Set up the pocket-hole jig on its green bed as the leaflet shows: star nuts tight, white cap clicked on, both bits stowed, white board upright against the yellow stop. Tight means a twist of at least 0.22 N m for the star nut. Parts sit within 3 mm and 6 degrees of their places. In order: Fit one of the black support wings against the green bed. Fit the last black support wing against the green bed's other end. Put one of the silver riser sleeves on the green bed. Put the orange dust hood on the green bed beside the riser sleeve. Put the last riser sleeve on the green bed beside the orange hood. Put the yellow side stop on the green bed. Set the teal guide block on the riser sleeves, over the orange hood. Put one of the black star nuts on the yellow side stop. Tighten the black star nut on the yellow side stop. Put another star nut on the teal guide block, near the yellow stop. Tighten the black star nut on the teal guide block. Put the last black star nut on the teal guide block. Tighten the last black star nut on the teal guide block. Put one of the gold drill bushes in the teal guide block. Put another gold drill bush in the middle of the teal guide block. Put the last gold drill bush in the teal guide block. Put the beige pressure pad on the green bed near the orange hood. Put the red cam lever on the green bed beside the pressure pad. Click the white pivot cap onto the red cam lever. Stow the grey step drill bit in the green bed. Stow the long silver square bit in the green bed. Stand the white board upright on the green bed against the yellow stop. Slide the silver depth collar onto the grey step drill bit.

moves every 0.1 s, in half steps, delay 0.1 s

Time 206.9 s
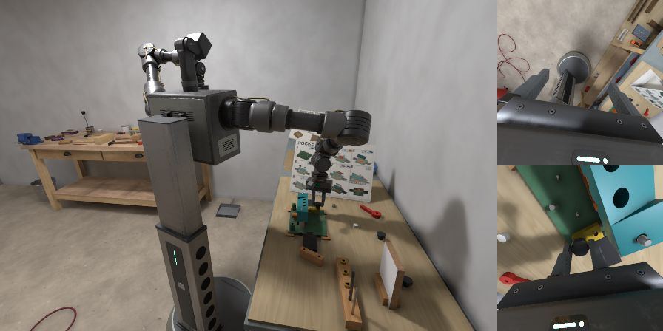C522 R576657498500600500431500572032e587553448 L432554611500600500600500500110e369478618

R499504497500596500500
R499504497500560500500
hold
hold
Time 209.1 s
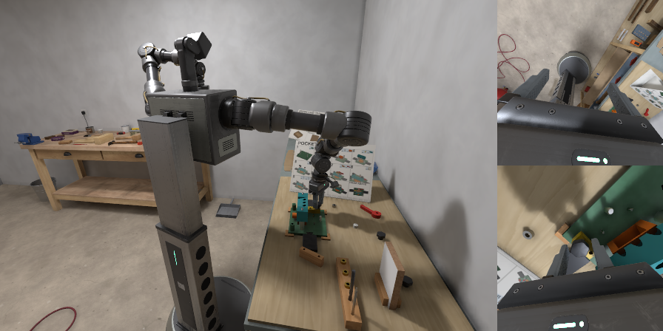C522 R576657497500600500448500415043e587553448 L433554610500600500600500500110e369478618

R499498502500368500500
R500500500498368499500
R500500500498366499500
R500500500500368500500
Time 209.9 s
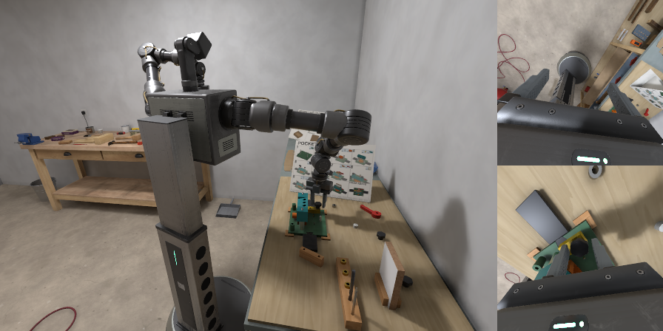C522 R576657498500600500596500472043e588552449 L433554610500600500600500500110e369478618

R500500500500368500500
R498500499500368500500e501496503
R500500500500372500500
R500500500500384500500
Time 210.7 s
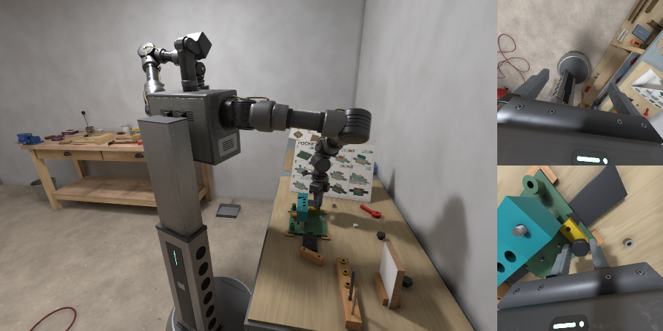C522 R576657498500600500562500578033e588552449 L433554611500600500600500500110e369478618

R498500499500564500500
R498500499500596500500e502496501
R498500499500618500500
R500500500500630500500
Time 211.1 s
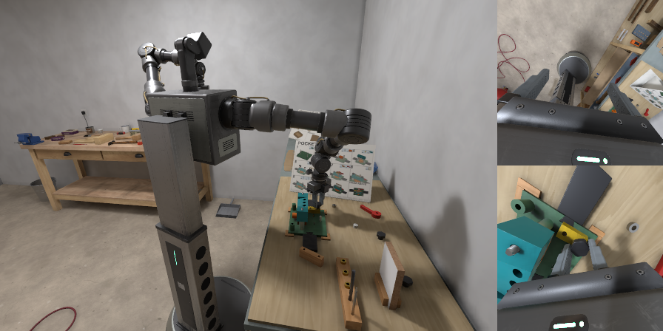C522 R576657498500600500597500524032e588551449 L433554610500600500600500500110e369478618

R500500500500628500500
R500500500500602500500
R500500500500570500500
R501500498500550500500
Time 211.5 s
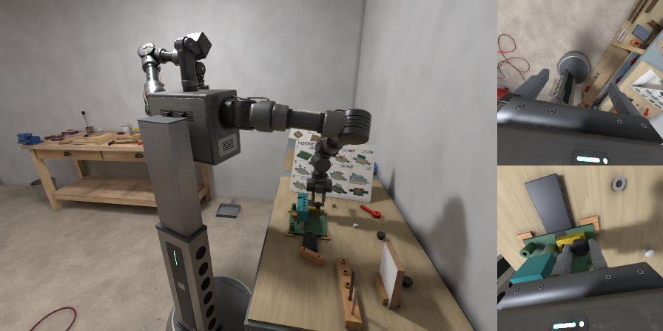C522 R576657498500600500593500464032e588552449 L433554610500600500600500500110e369478618

R501500498500544500500
R501500498500544500500
R501500498500548500500
R501500498500576500500e501498498
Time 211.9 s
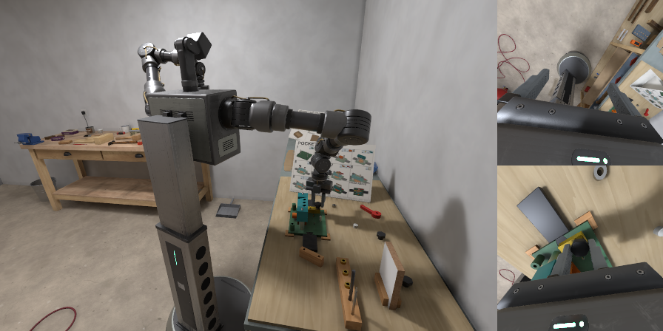C522 R576657498500600500581500441032e588553449 L432554611500600500600500500110e369478618

R501500498500606500500
R501500498500626500500
R501500498502628501500
R501500498501600498500e501496503
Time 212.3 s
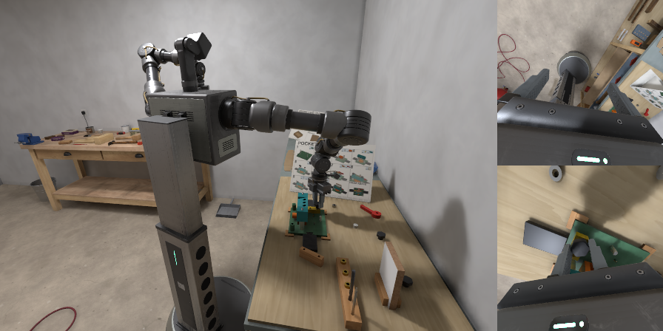C522 R576658498500600500511500401032e588553449 L432554611500600500600500500110e369478618

R501500498501570498500
R501500498500550500500
R501500498502544501500
R501500498502544501500
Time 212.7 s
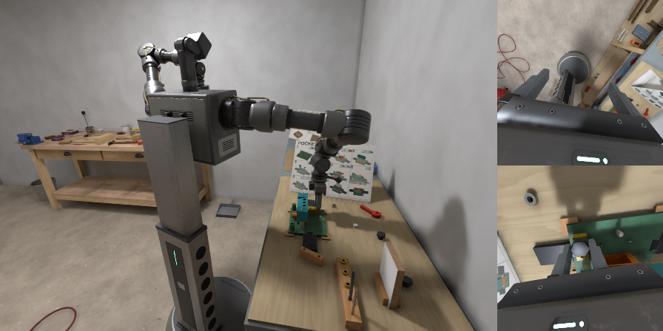C522 R576658498500600500480500402032e588553449 L432554611500600500600500500110e369478618

R501500498500548500500
R501500498501576498500
R501500498501604498500
R501500498501626498500
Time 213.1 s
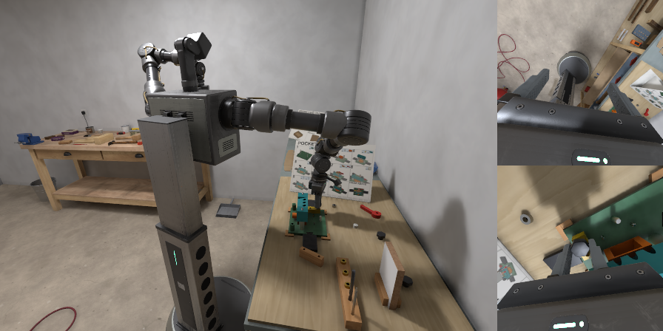C522 R576658498500600500430500429032e588553449 L433554611500600500600500500110e369478618

R501500498501632498500
R501500498501632498500e500500496
R501500498501634498500
R499500497501632498500
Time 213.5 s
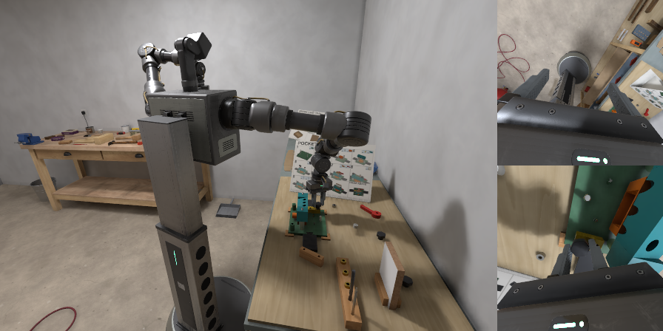C522 R576658498500600500400500495032e587554448 L433554611500600500600500500110e369478618

R499500497501628498500
R499500497500600500500e501496498
R499500497500570500500
R499500497500550500500
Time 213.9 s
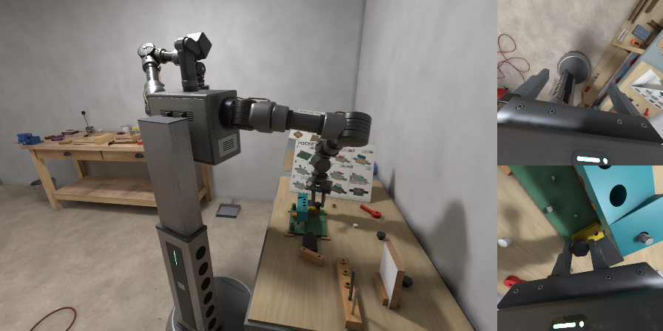C522 R576658498500600500420500560032e587554448 L433554611500600500600500500110e369478618

R499500497500544500500
R499500497500542500500
R499500497500546500500
R499500497500558500500
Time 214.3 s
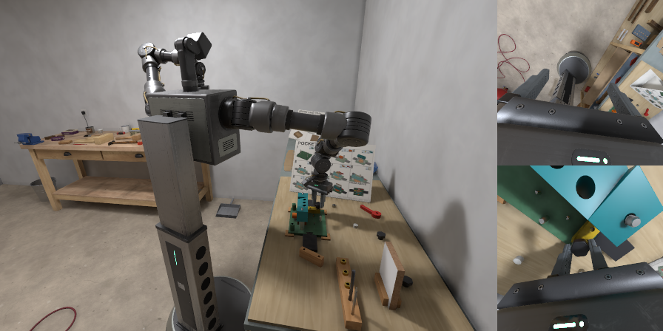C522 R576658498500600500444500583032e587554448 L433554611500600500600500500110e369478618

R499500497500568500500
R499500497500552500500
hold
hold
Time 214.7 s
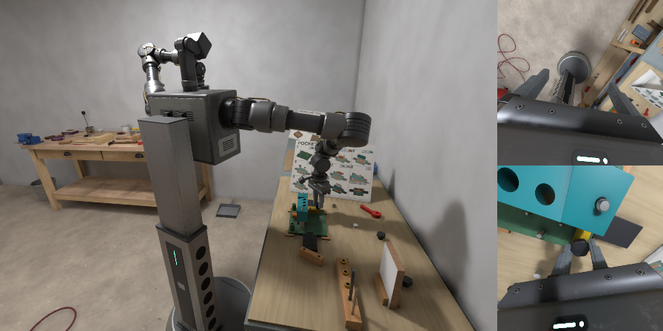C522 R576658498501600500470500595032e587554448 L433554611500600500600500500110e369478618

hold
R500500500500500500500
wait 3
R499500497500468500511
R499500497500434500500
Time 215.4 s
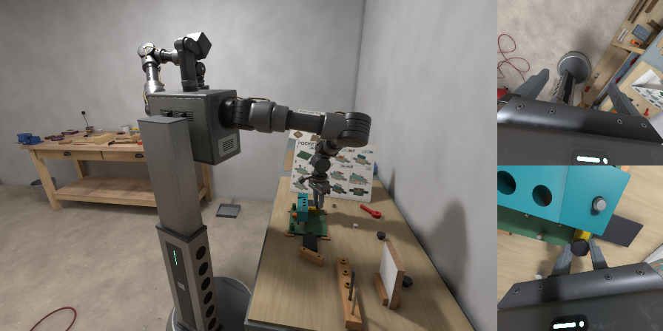C522 R576658498501600500466500594032e587554448 L433554611500600500600500500110e369478618

R499498497500398500500
R499496502500382500500
R499498502500372500500
R499500502500368500500
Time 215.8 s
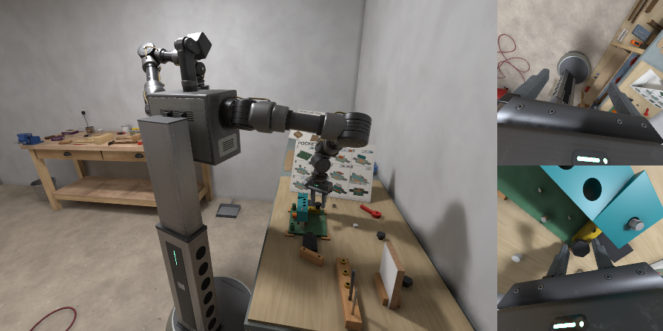C522 R576657497500600500412500548043e587554447 L433554610500600500600500500110e369478618

R500500500500366500500e502492505
R500498500498366499500
R500498500498368499500
R498500499500368500500
